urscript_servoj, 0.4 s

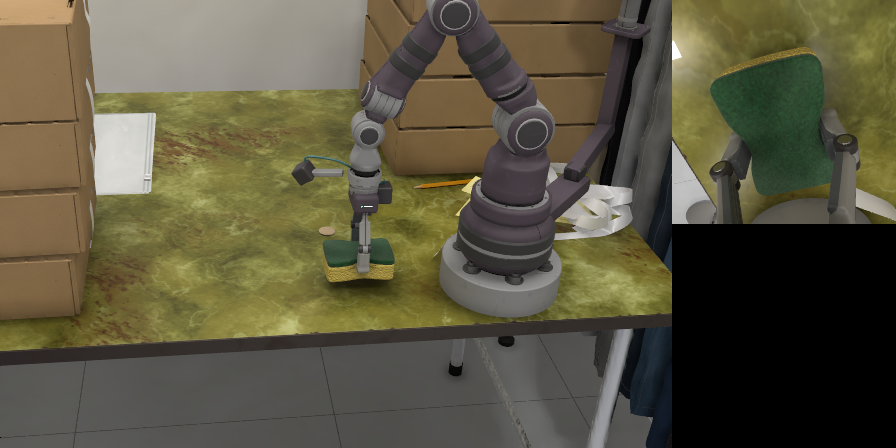R joints -45 29 -8 129 -4 22 -5, 158 129 802, 0 0 -100, 70 -71 0, 48. Camera -434 1028 1470, 50 -71 -50, -80 -60 4
servoj([-0.7921, 0.5081, -0.1371, 2.2540, -0.0718, 0.3809, -0.0830])
rq_move(123)

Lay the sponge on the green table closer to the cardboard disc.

servoj([-0.6067, 0.5214, -0.2577, 2.4849, -0.1257, 0.1501, -0.3794])
rq_move(127)
